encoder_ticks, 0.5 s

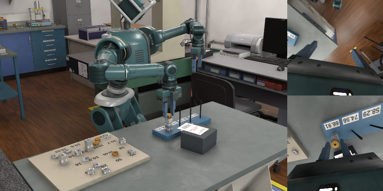R joints 86 73 -89 115 -92 89 -110, 397 -335 112, 0 0 -100, 47 88 0, 32. L joints 108 48 -94 118 -75 92 -109, 381 169 209, 0 0 -100, 0 100 0, 110. Torso joints 409. Base. Camera 879 -1665 678, -39 86 -32, 91 41 -1
3032,2876,1040,3352,1002,3058,793,32,3273,2591,977,3396,1191,3097,805,110,409,0,0,2048

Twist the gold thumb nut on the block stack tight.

3020,2873,1054,3349,1000,3064,419,18,3273,2591,977,3396,1191,3098,804,110,409,0,0,2048
